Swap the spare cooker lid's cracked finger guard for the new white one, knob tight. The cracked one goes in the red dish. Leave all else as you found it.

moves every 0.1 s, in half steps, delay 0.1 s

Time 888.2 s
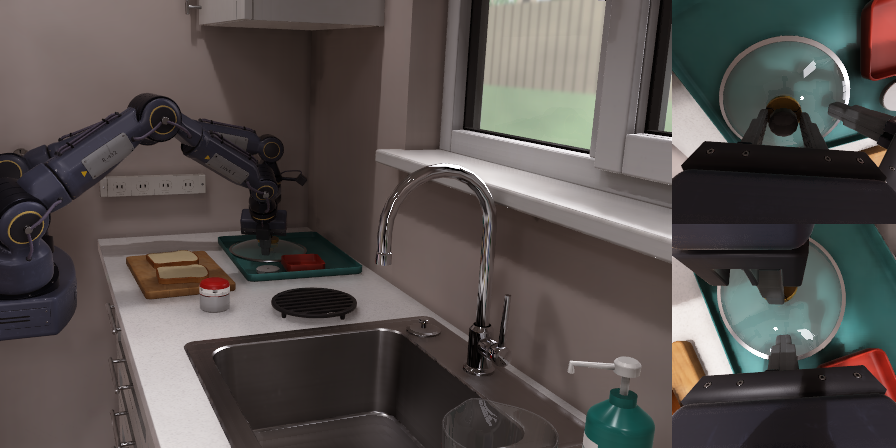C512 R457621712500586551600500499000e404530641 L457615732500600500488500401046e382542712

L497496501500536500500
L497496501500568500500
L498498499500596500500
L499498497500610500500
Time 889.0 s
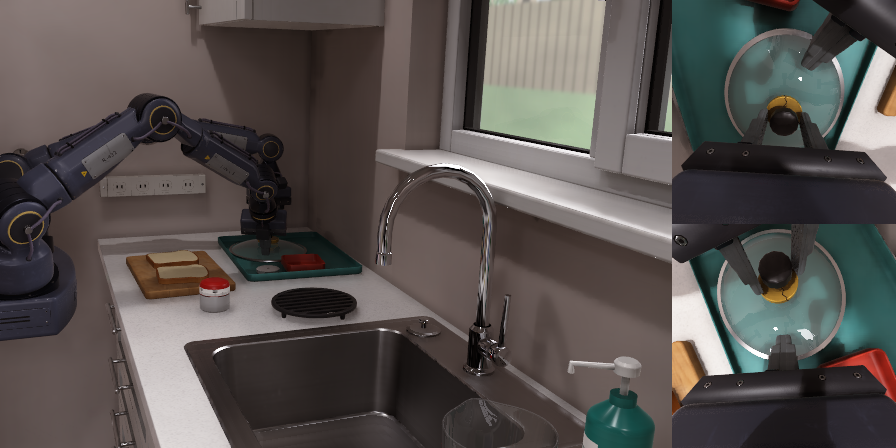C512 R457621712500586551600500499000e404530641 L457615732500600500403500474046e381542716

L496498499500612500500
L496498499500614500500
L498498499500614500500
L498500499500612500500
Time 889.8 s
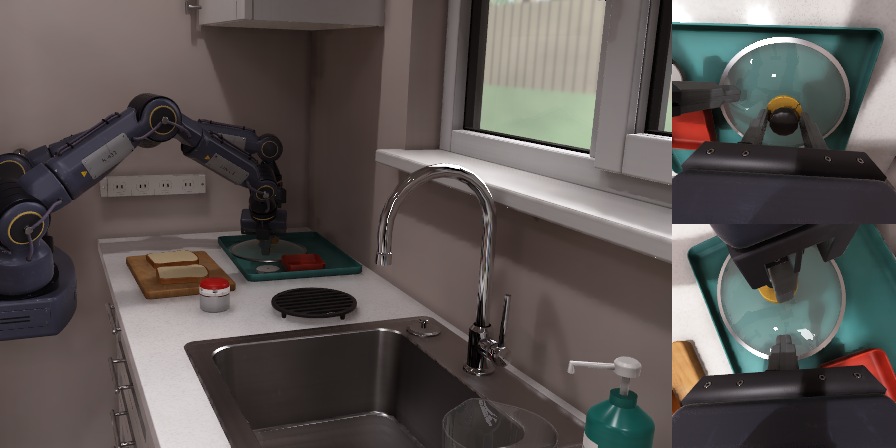C512 R457621712500586551600500499000e404530641 L457615732500600500483500599046e380543721

L498500499500612500500
L498500499500610500500
L498500499502614501500
L499498497500614500500
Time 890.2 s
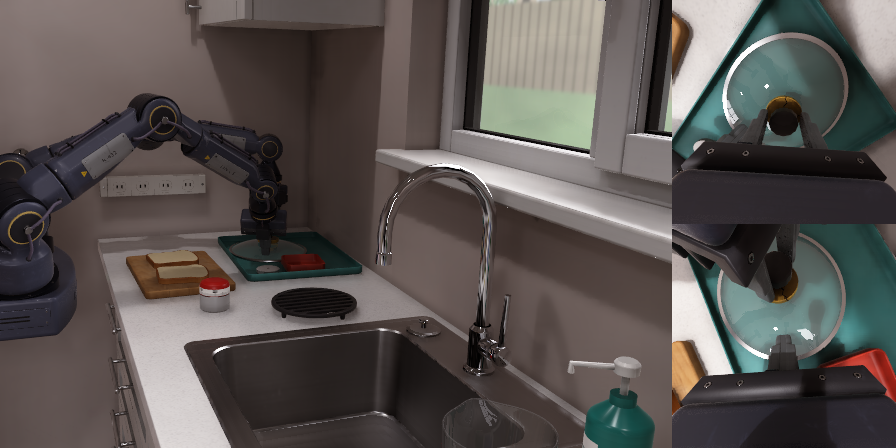C512 R457621712500586551600500499000e404530641 L457615732500600500562500579046e380545723

L497498497500612500500
L498498499501612498500
L498498499501610498500
L498498499500612500500
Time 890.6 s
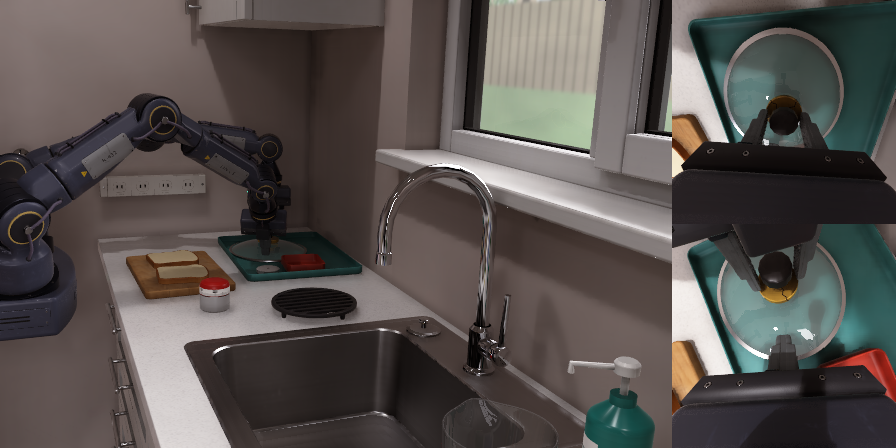C512 R457621712500586551600500499000e404530641 L457615732500600500600500497046e379546724

L498498499500612500500
L498500499500608500500
L496500499500602500500
L496500499500570500500
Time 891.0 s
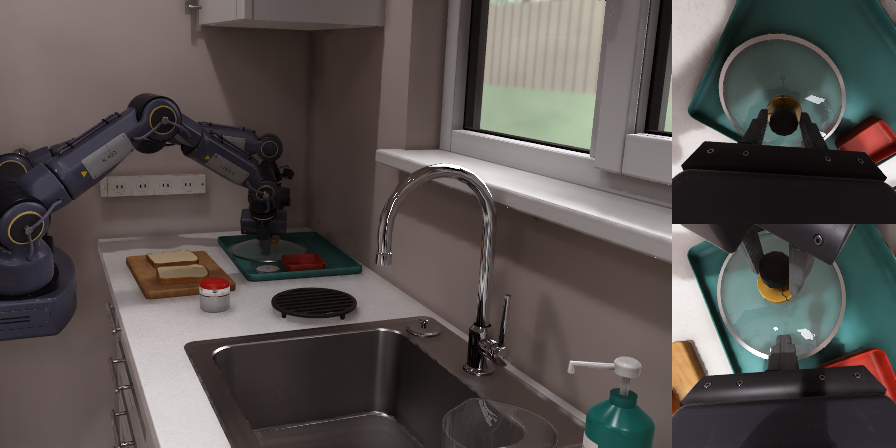C512 R457621712500586551600500499000e404530641 L457615732500600500574500433046e379547725

L498498499500540500500
L498498499500518500500
hold
hold
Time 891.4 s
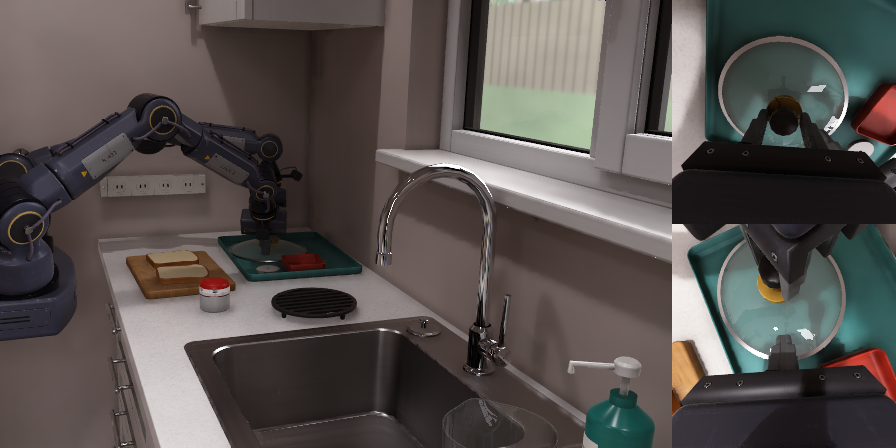C512 R457621712500586551600500499000e404530641 L457615732500600500553500415046e379547726

L498500499500498500460
L498500499500498500460
L498498499500498500460
L498498499501496498500
L498498499501484498490
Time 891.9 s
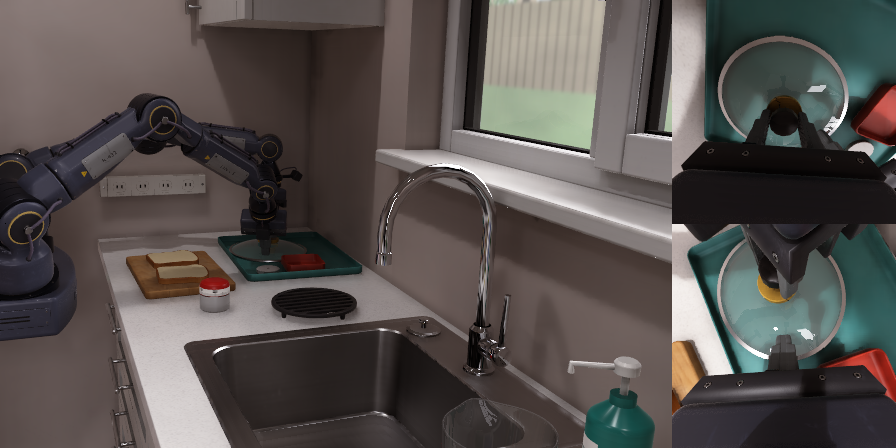C512 R457621712500586551600500499000e404530641 L457615732500600500554500416036e379547726

L498498499500464500490
L498498499500432500490
L498498499500406500500
L498498499500392500500
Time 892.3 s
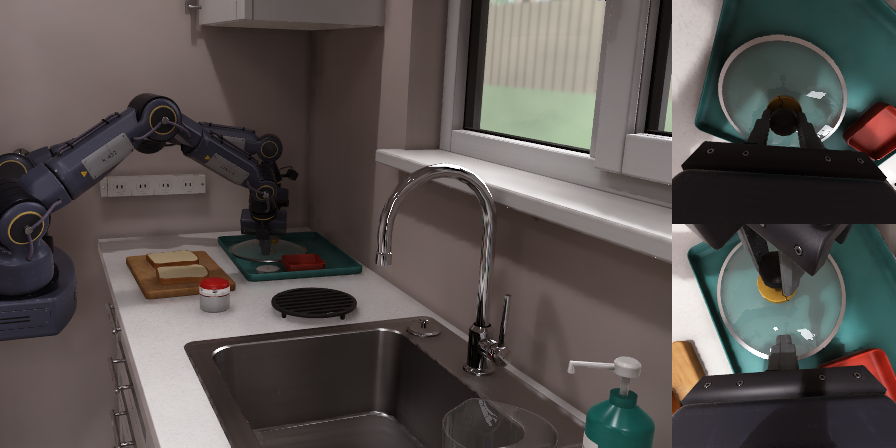C512 R457621712500586551600500499000e404530641 L457615732500600500575500434036e379547725

L498498499500388500500e503504497
L498498499500388500500
L498498499500388500500
L498498499500386500500
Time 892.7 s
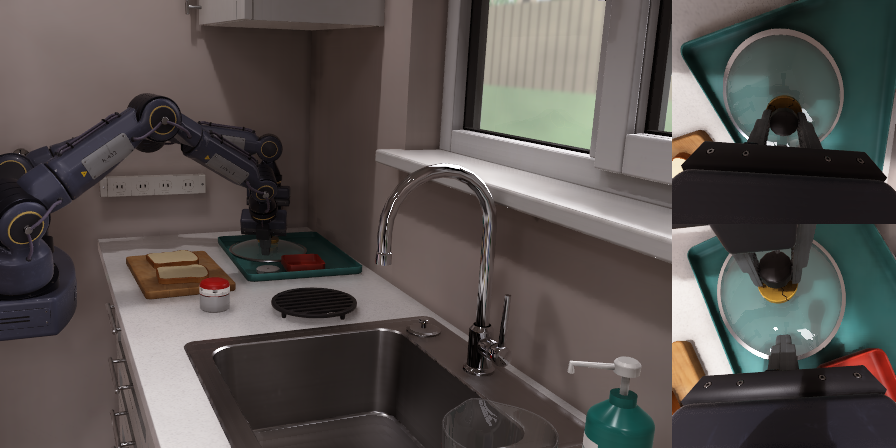C512 R457621712500586551600500499000e404530641 L457615732500600500600500508036e379546725

L498498499500388500500
L498498499500386500500
L498498499500386500500
L498498499500386500500
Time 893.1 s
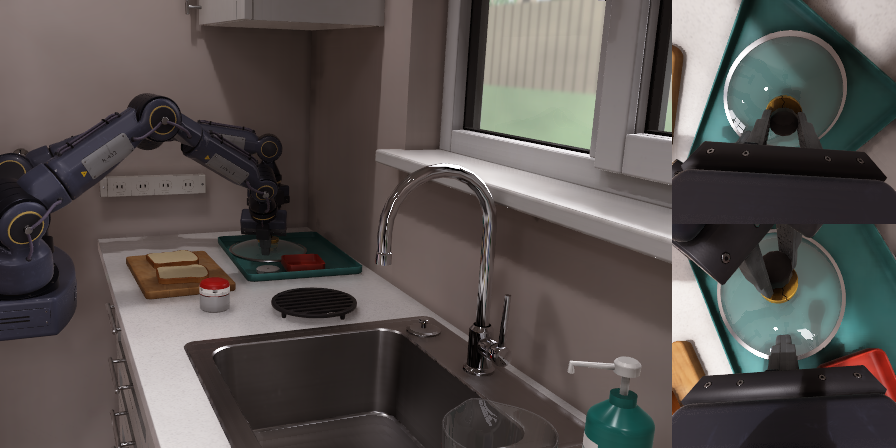C512 R457621712500586551600500499000e404530641 L457615732500600500561500579036e379544723

L498498499499388502500
L498498499499386502500
L498498499500386500500
L498498499500386500500
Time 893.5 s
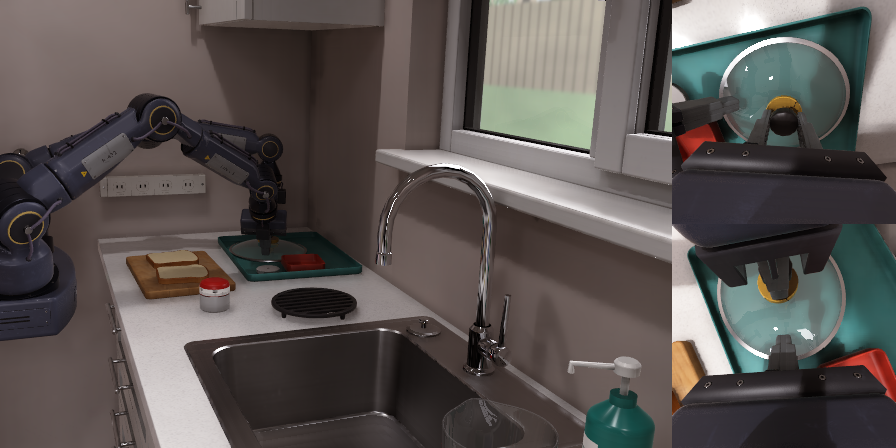C512 R457621712500586551600500499000e404530641 L457615732500600500482500598036e380544720

L498498499500388500500
L498498499500388500500
L498500499500388500500
L498500499500388500500
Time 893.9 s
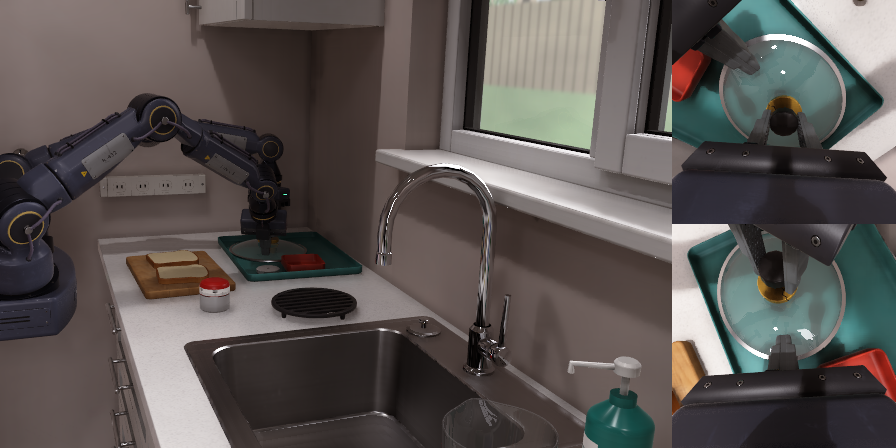C512 R457621712500586551600500499000e404530641 L457615732500600500415500553036e381543718

L498500499500388500500
L498500499502386501500
L498500499502388501500
L498500499500388500500
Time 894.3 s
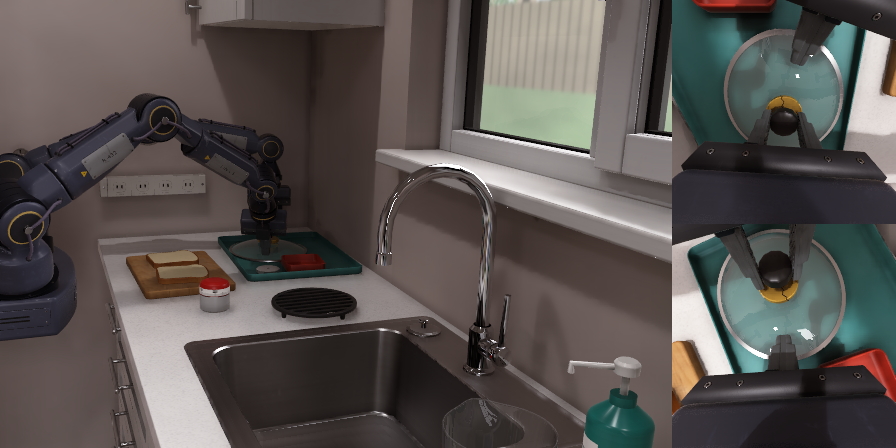C512 R457621712500586551600500499000e404530641 L457615732500600500404500473036e381542716

L498500499500386500500
L498500499500390500500
L498500499500400500500
L498500499500430500500
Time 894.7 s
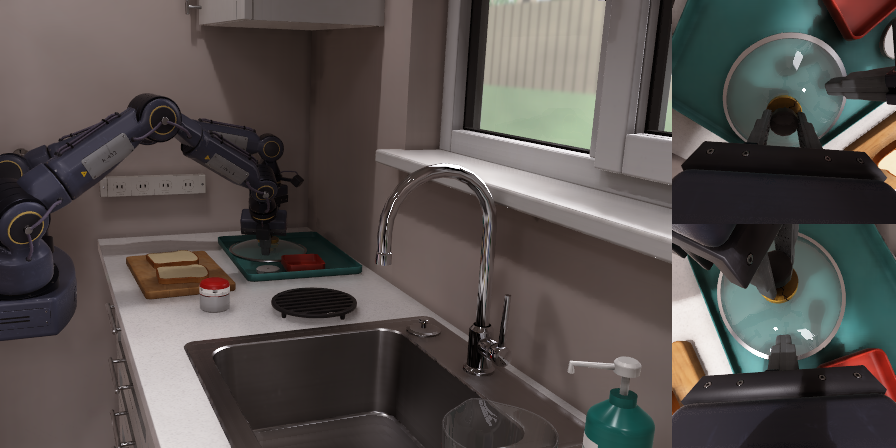C512 R457621712500586551600500499000e404530641 L457615732500600500463500407036e382542713

L496500499500462500510
L496500499500484500500
hold
hold
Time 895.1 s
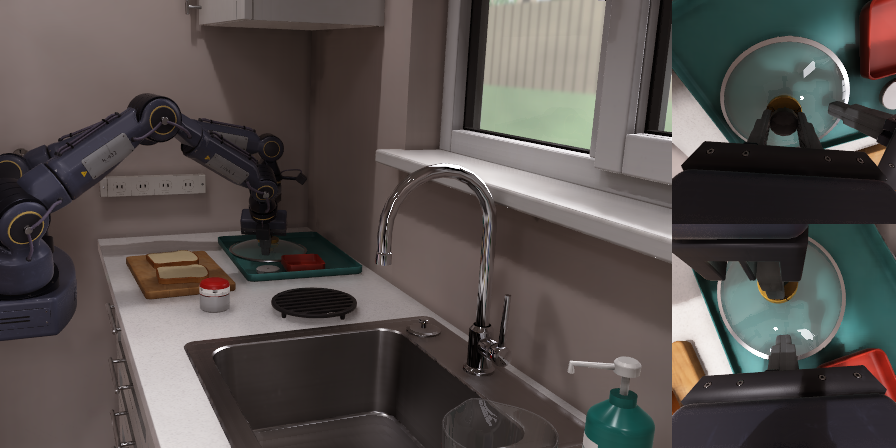C512 R457621712500586551600500499000e404530641 L457615732500600500488500401036e382542712

L498498499
hold
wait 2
L498498499500516500500
L500496500500536500500e500510511
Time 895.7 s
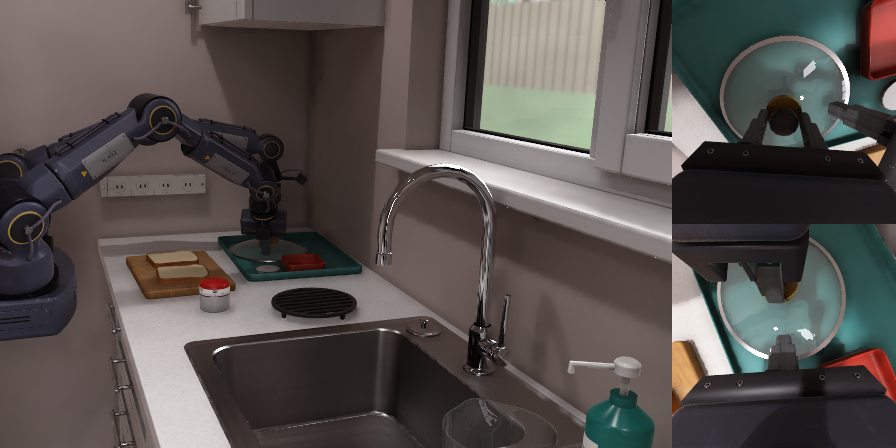C512 R457621712500586551600500499000e404530641 L457615732500600500488500401046e382542712

L500498500500568500500
L498498499500596500500
L497498497500610500500
L496498499500612500500
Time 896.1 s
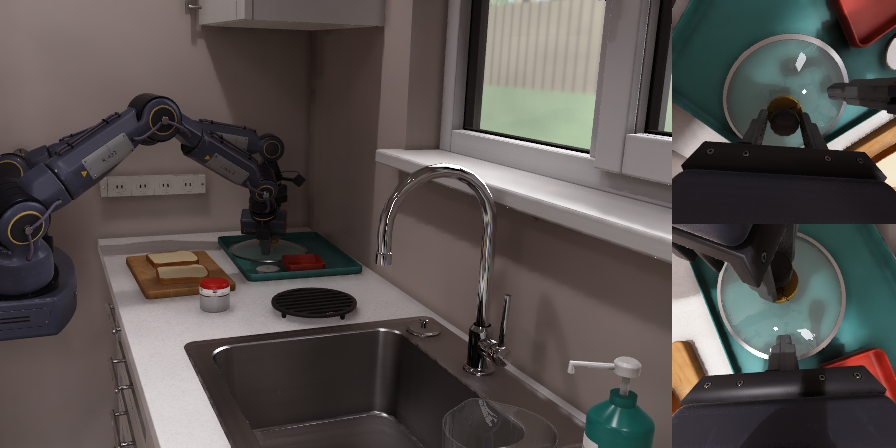C512 R457621712500586551600500499000e404530641 L457615732500600500445500416046e382542714

L498498499500614500500
L498498499500612500500
L499498497500614500500
L498498499500612500500
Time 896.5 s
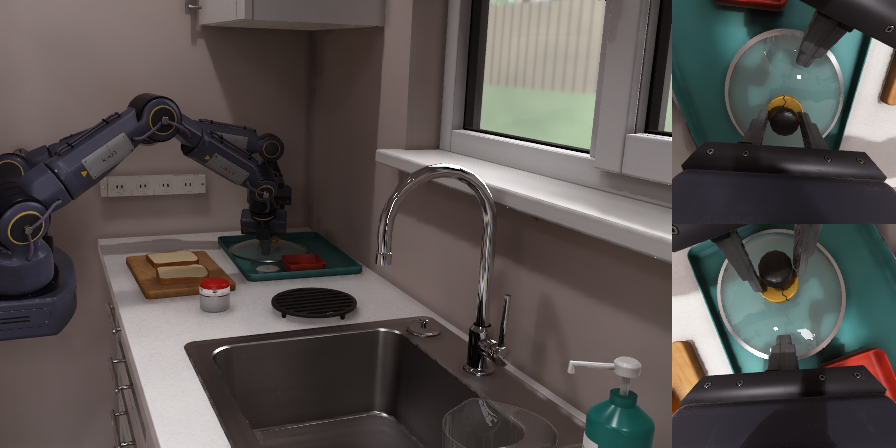C512 R457621712500586551600500499000e404530641 L457614732500600500401500484046e381543716

L498500499500610500500
L496500499500612500500
L496498499500612500500
L498498499500614500500
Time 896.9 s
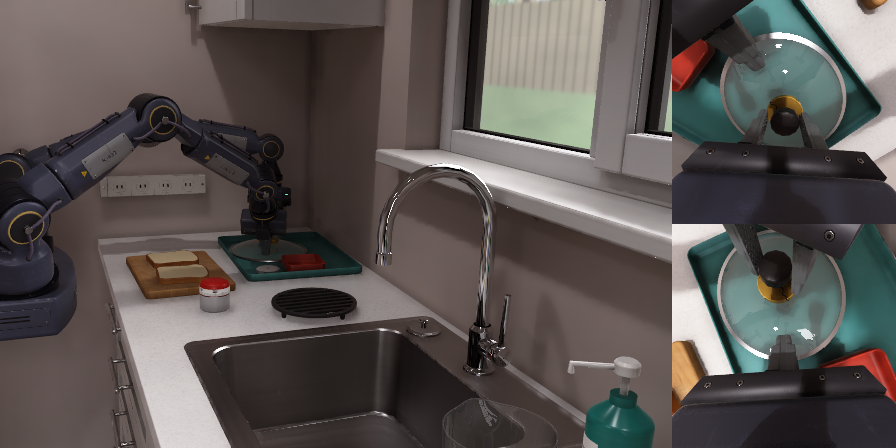C512 R457621712500586551600500499000e404530641 L457615732500600500429500570046e381543719

L498498499500612500500
L496500499500610500500
L496498499500612500500
L498498499500612500500
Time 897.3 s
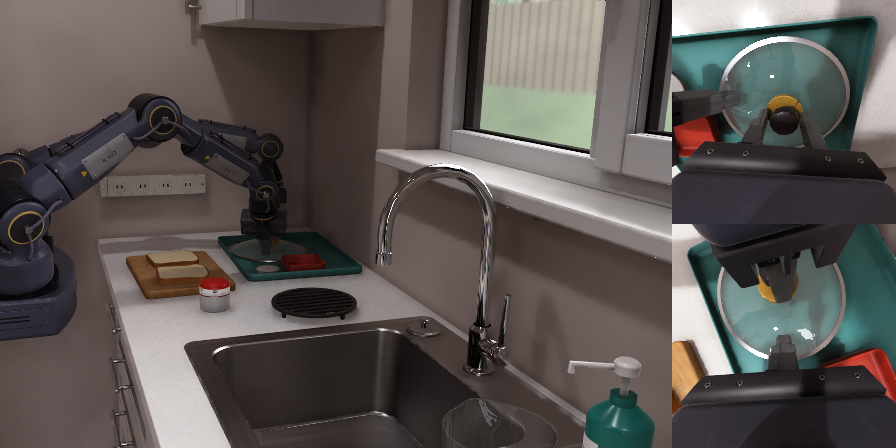C512 R457621712500586551600500499000e404530641 L457614732500600500493500600046e380543720

L498498499500614500500
L498500499500612500500
L498500499500612500500
L499500497500612500500
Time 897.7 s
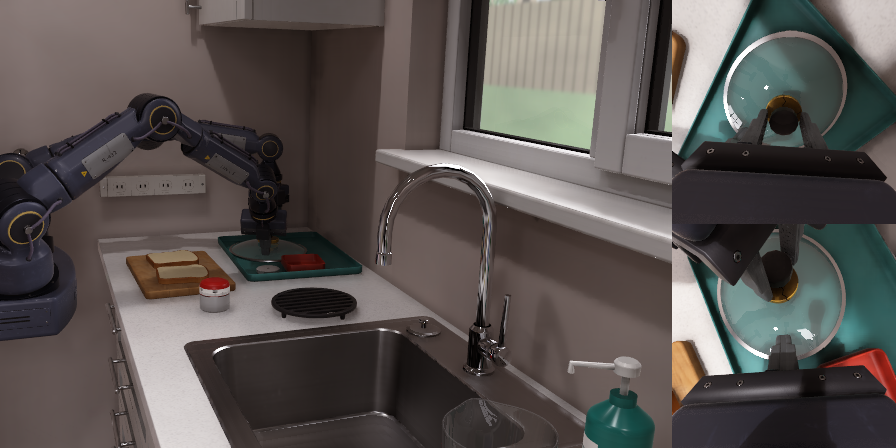C512 R457621712500586551600500499000e404530641 L457614732500600500570500572046e380545722

L499498497500612500500
L498498499500612500500
L496498499500614500500e498512512
L496500499501612498500
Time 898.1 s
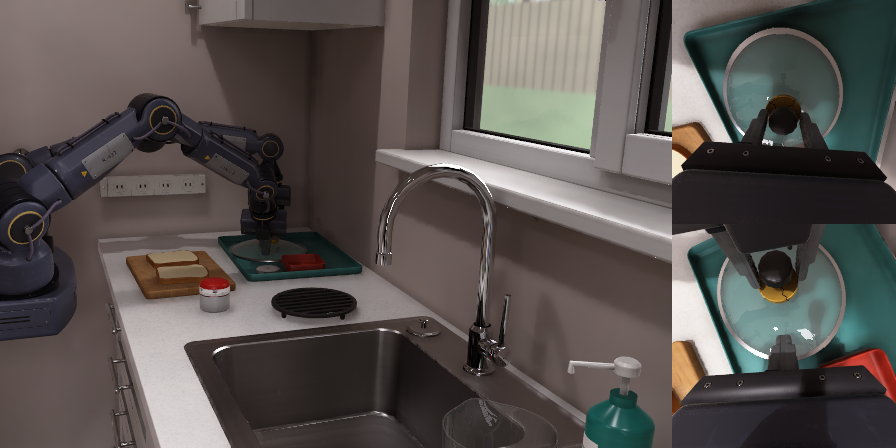C512 R457621712500586551600500499000e404530641 L457614732499600500599500487046e380546724

L498500499501610498500
L498498499500602500500
L498498499500570500500
L498498499500538500500
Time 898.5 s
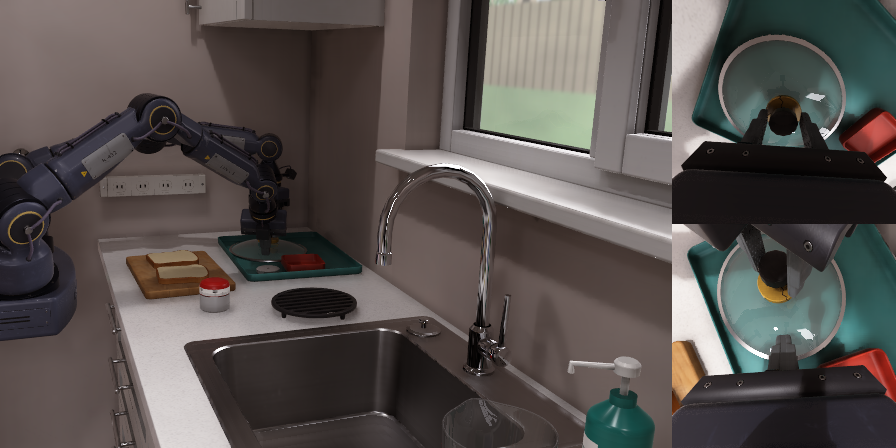C512 R457621712500586551600500499000e404530641 L457614732500600500568500426046e379547726

L499498497500516500500
hold
hold
hold
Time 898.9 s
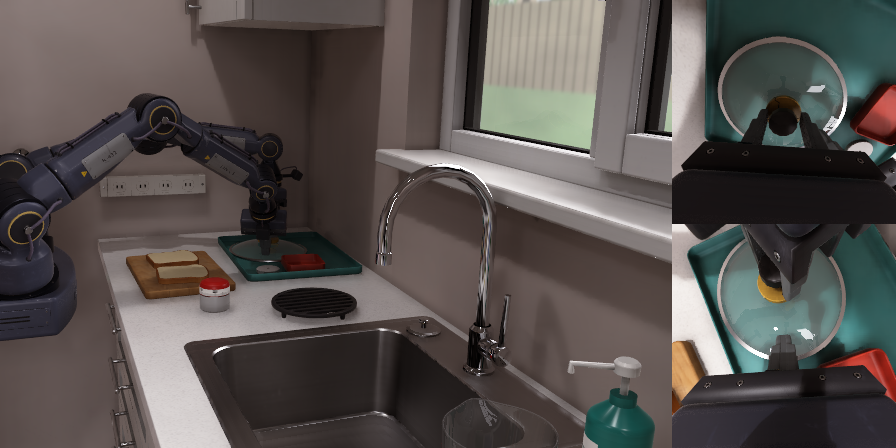C512 R457621712500586551600500499000e404530641 L457614732500600500553500416046e379547726

L496500499500500500460
L496500499500498500460
L498498499500498500460
L498498499500496500460
L499498497500484500500
L499498497500464500500
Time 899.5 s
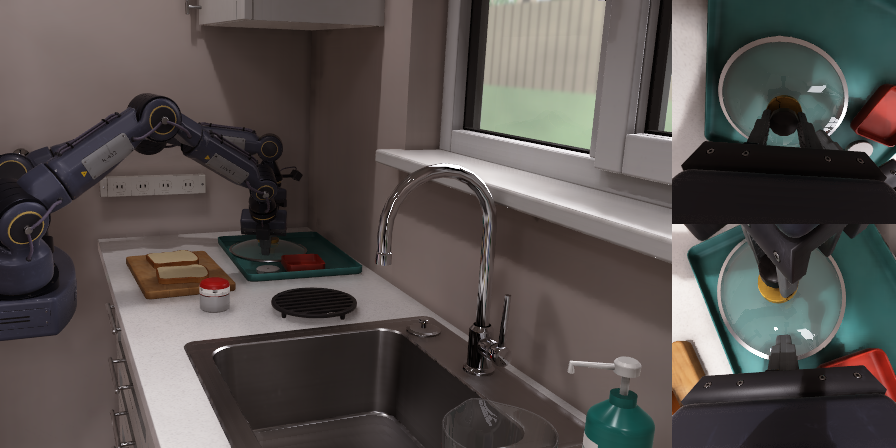C512 R457621712500586551600500499000e404530641 L457615732500600500556500417036e379547726

L499498497500434500500
L499498497501406498500
L499498497501390498500
L499498497500388500500
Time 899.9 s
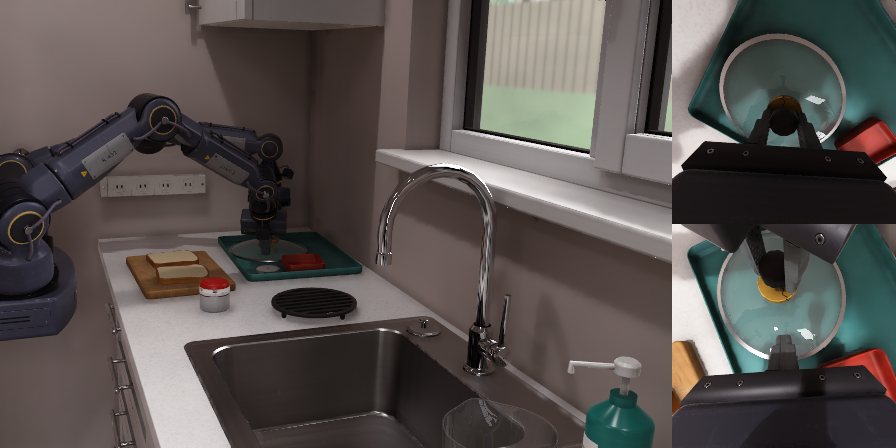C512 R457621712500586551600500499000e404530641 L457615732500600500591500458036e379546725

L499498497500388500500
L499498497500388500500
L499498497500388500500
L499498497500386500500
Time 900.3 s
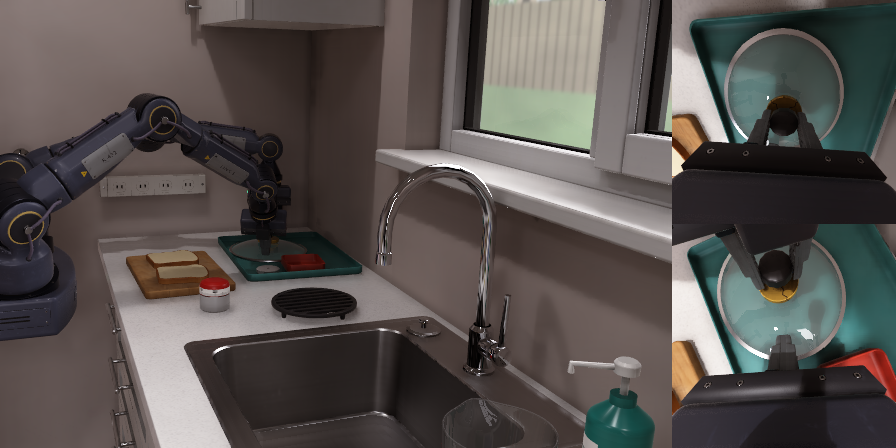C512 R457621712500586551600500499000e404530641 L457615732500600500596500529036e380545723

L499498497500386500500
L499498497500388500500
L499498497500386500500
L499498497500386500500
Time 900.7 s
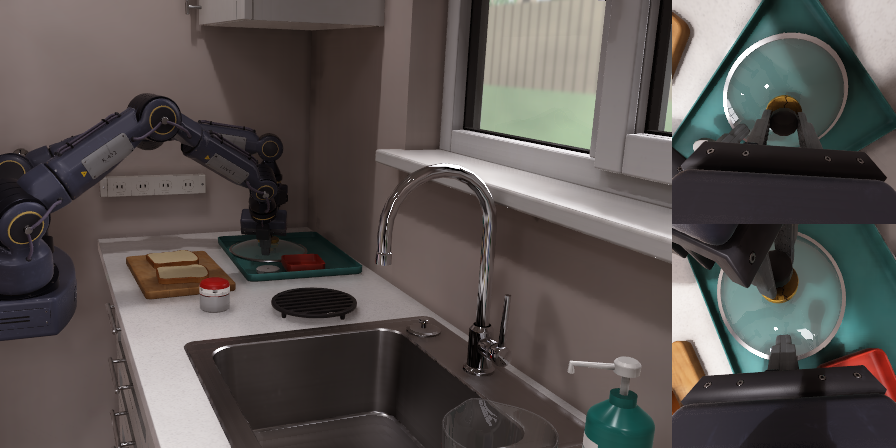C512 R457621712500586551600500499000e404530641 L457614732500600500543500590036e380544721

L499498497500386500500
L498498499500388500500
L498498499500386500500e503504497
L498498499500386500500
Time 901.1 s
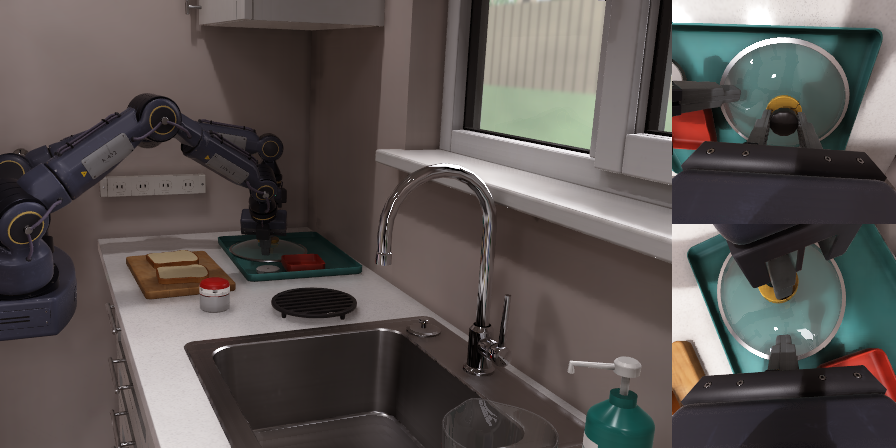C512 R457621712500586551600500499000e404530641 L457614732500600500463500593036e381543719

L498498499500388500500
L498498499500386500500
L498500499500388500500
L498500499502388501500
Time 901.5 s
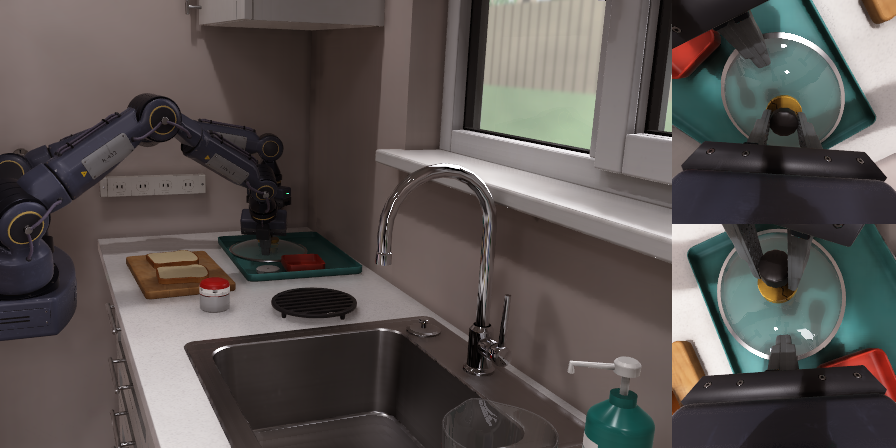C512 R457621712500586551600500499000e404530641 L457614732500600500406500534036e381543718

L498500499500388500500
L498500499500388500500
L498500499500388500500
L498500499500388500500
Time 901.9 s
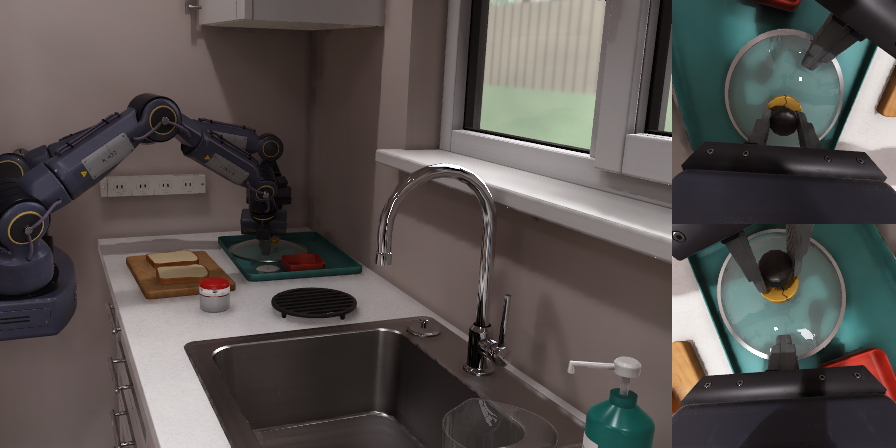C512 R457621712500586551600500499000e404530641 L457614732500600500411500454036e381542716

L498500499500392500500
L498500499500398500500
L498500499499428502500
L498500499499462502510
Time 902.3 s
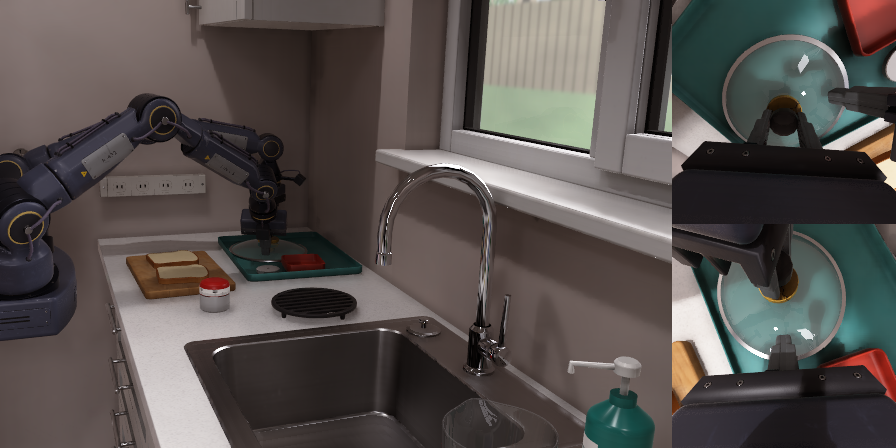C512 R457621712500586551600500499000e404531641 L457614732500600500471500404036e382542713

L498500499500484500500
hold
hold
hold
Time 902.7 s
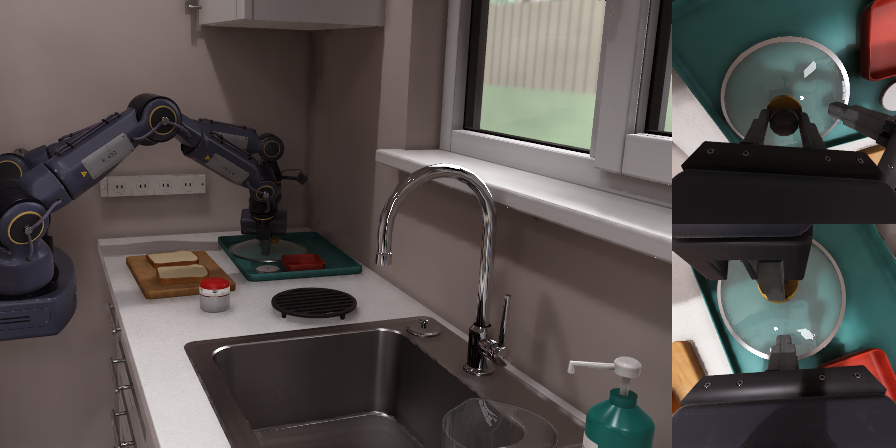C512 R457621712500586551600500499000e404530641 L457614732500600500489500401046e382542713

hold
L497496497500516500500
L497496497500538500500
L498498499500568500500
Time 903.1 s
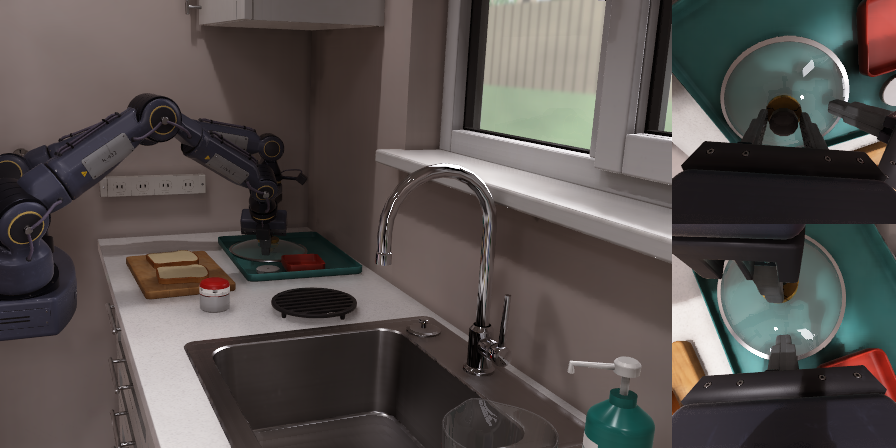C512 R457621712500586551600500499000e404530641 L457614732500600500480500402046e382542713

L497498501500594500500
L498498499500610500500
L496498499500612500500
L496500499500612500500
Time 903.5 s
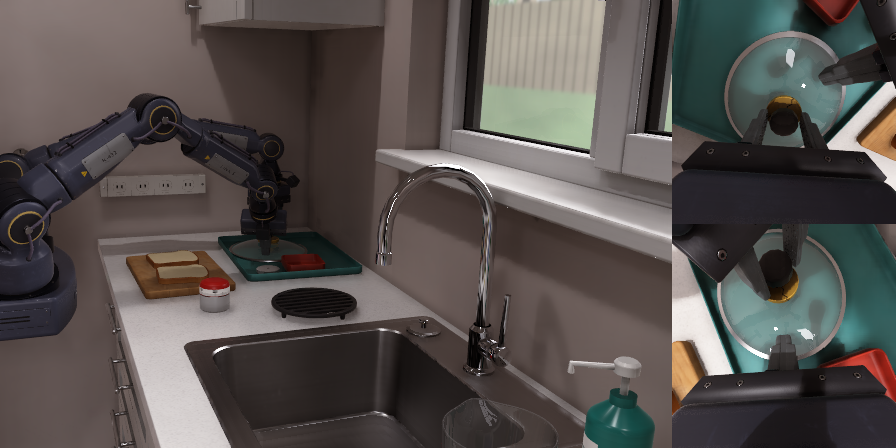C512 R457621712500586551600500499000e404530641 L457614732500600500421500438046e382542714

L498498499500612500500
L498498499500612500500
L498498499500614500500
L498498499500610500500
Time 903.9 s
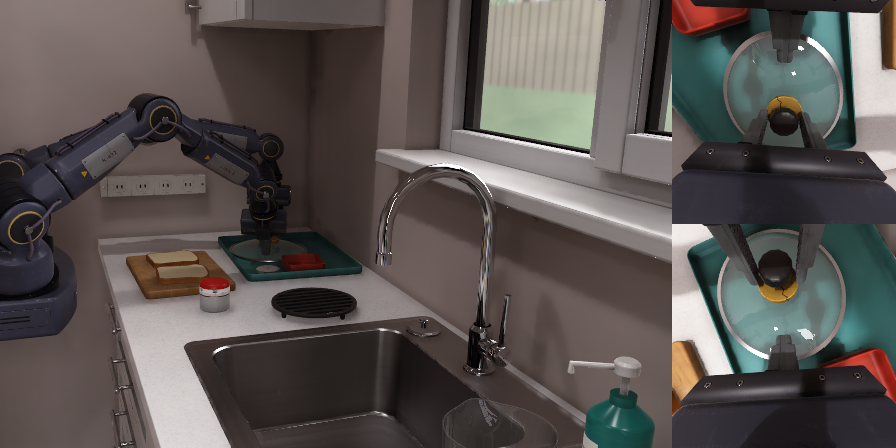C512 R457621712500586551600500499000e404530641 L457614732500600500401500516046e381542717

L498498499500612500500
L496500499500612500500
L496500499500612500500
L498498499500614500500e501514515
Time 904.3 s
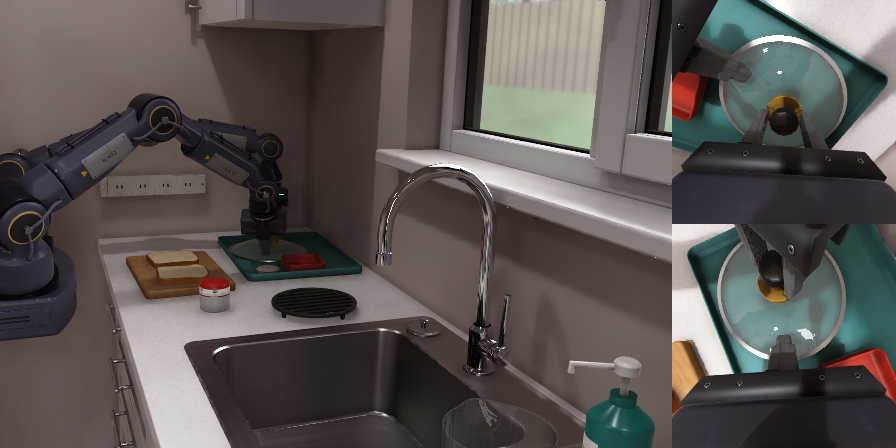C512 R457621712500586551600500499000e404530641 L457614732500600500445500584046e380543719

L498498499500612500500
L496500499500612500500
L497500497500606500500
L498498499500584500500
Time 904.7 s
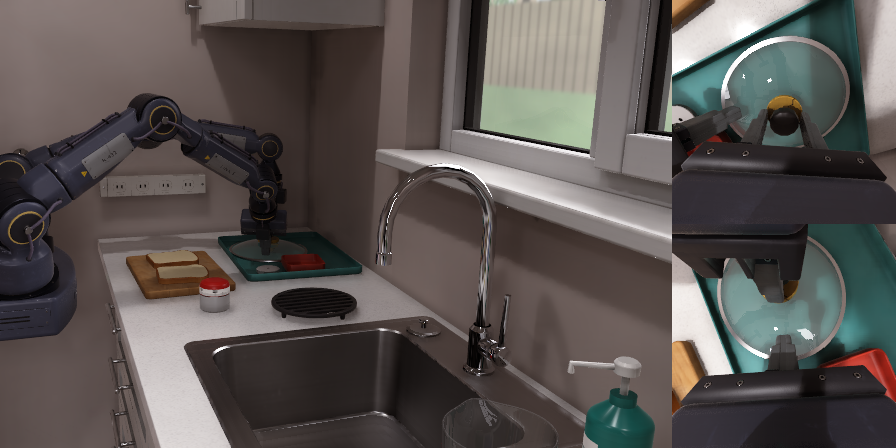C512 R457621712500586551600500499000e404530641 L457614732500600500523500597046e380544721

L498498499500554500500
L498498499500524500500
hold
hold
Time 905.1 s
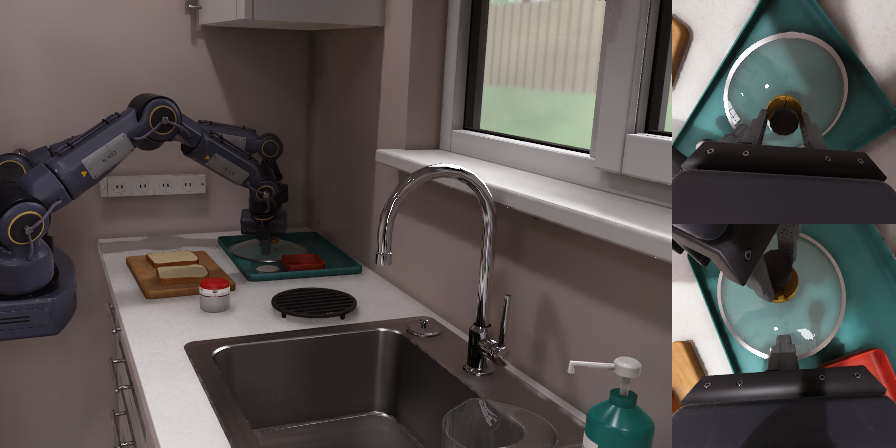C512 R457621712500586551600500499000e404530641 L457614732500600500555501583046e380545722

L498498499500500500460
L499498497500500500460
L499500497500500500460
L496500499501500498460
L496500499501500498490
